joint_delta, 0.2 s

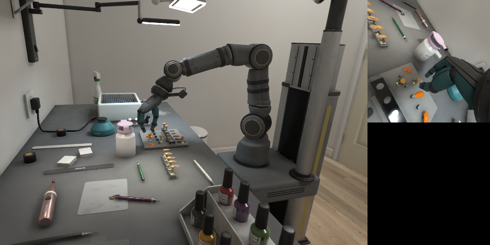R joints 47 0 42 107 23 41 -39, 494 16 803, 0 0 -100, 94 35 0, 9, tips 13 24 105, 13 54 105, 5 37 62. Torso joints 269. Base. Camera 611 813 1093, -28 -91 -31, -96 28 4

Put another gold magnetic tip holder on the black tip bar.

R494496504523507479499499t500500500i500500500 B500500500
